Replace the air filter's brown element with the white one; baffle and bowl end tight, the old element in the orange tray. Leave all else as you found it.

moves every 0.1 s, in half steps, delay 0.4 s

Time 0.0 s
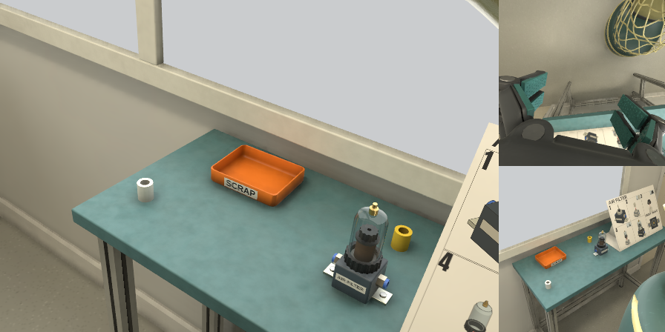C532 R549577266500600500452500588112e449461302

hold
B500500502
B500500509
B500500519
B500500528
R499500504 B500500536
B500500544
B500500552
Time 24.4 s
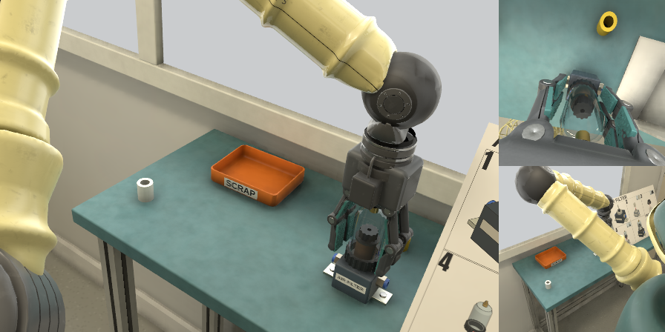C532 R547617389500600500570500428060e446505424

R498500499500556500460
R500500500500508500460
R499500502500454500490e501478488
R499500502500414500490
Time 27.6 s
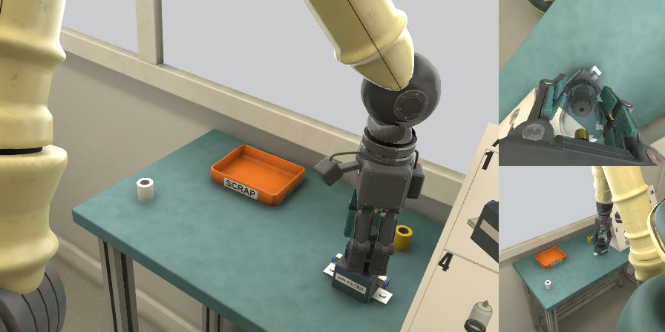C532 R547617389500600500522500598060e467470381

R498500499500600500500e462564581
R498500499498600499500
R499502502498602499500
R500500500500602500500
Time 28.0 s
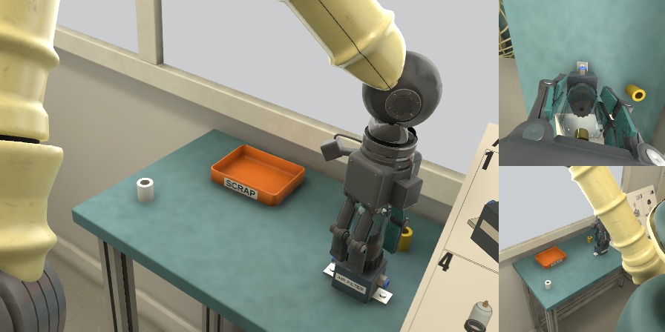C532 R547617389500600500585500553060e457480399

R501500498500602500500e479564556
R500500500500602500500
R499502502500602500500
R499500498500602500500e487564546
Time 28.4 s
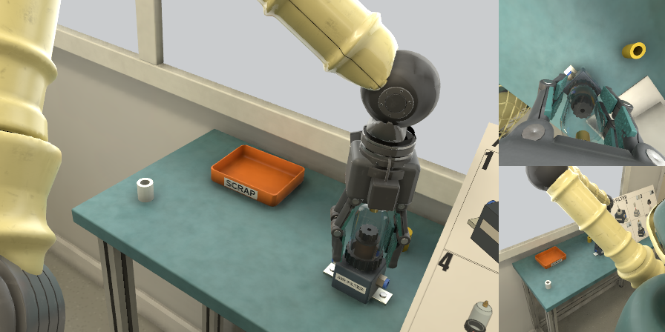C532 R547617389500600500598500479060e449495416

R499500498498602499500
R499500502498602499500
R499500502500594500460e492554533
R500500500500556500460
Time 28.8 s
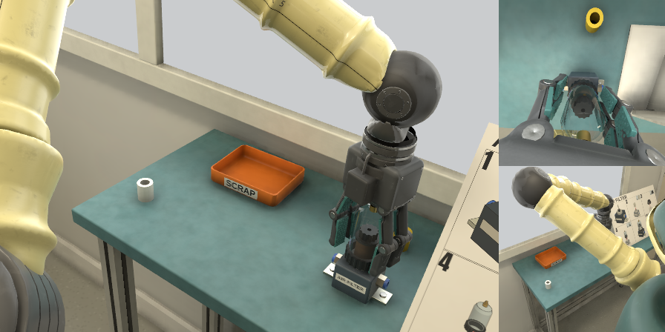C532 R547617389500600500555501416060e445508427

R498502499500508500460
R500500500502454501460
R499500502502412501490e506450471
R499500502502394501490
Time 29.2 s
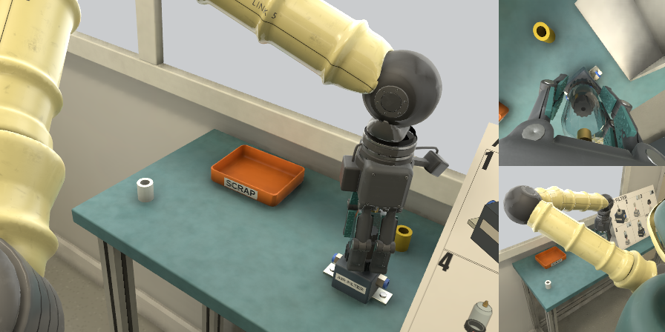C532 R547617389500600500487500401050e442521436

R499500502502392501490
R499500502502392501500e513432454
R499500502502392501500
R499498502501392502500
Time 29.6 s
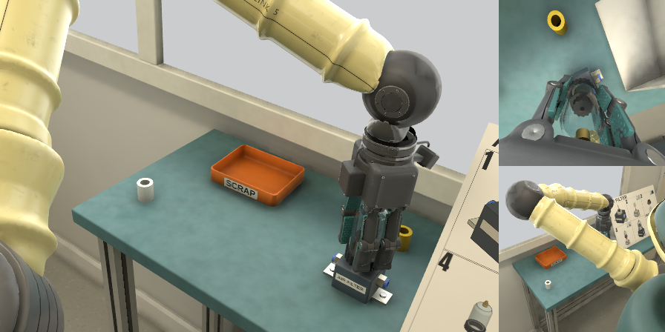C532 R547617389500600499527499404046e443518434

R499498502501390502500e524430438
R499498502501390502500
R498498501501392502500
R498498501501392502500e538428421
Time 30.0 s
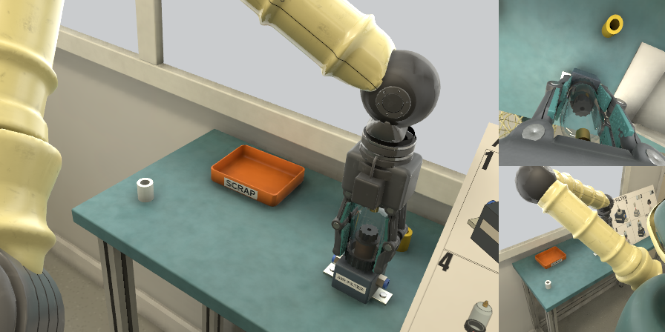C532 R547617388501600499588499452046e446504424

R498498501503390503500
R498496501501390504500e544436413
R498496501501392504500
R498496501501392502500
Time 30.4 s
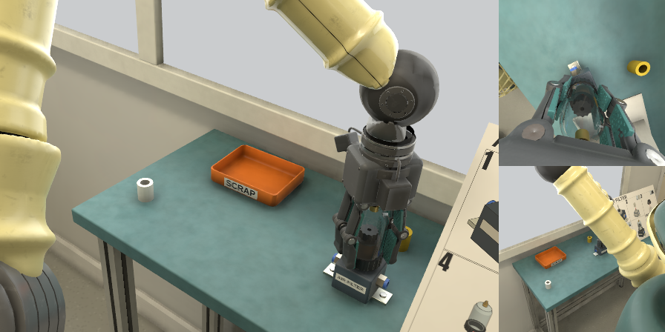C532 R547617388501600499595499530046e451489411

R498496501501396502500
R498494499499422502500
R498492501500446500500e516482459
R498492501500458500500
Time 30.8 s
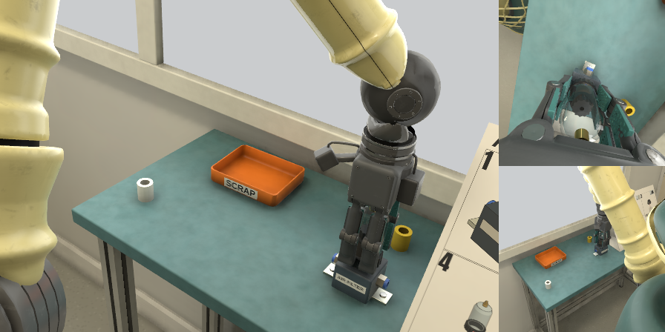C532 R547617388500600500543500590046e460476392

R498492499500464500500
R500496500500478500500
hold
hold
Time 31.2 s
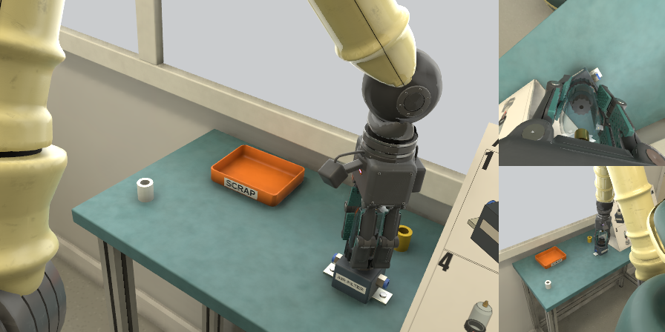C532 R547616389500600500491500600046e467468377

hold
R501490498
R498482499
R498472499
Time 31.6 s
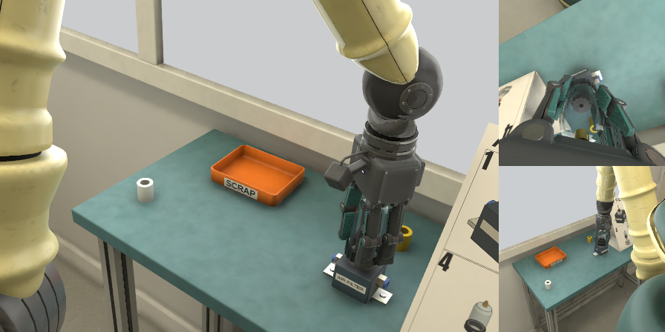C532 R547615389500600500477500597046e469467373

R500464500
R500454500e452500513
R498446499e442502521
R498450501e455500510
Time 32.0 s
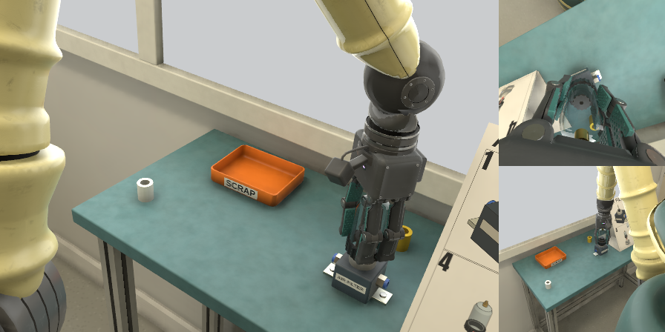C532 R547613388500600500478500597046e468466373

R500462500e465504513
R502482499e480506513
Re494502507
hold
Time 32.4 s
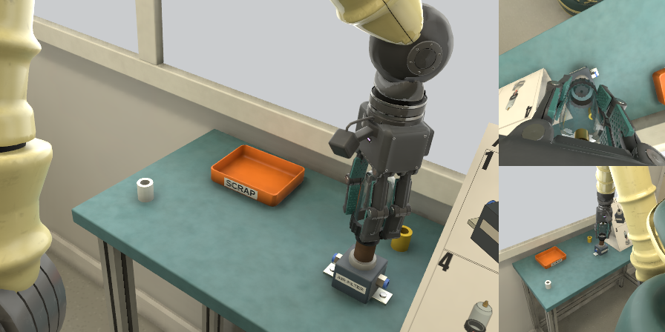C532 R547602389500600500478500597046e458466374

hold
R500502521
R501506546
R503512570
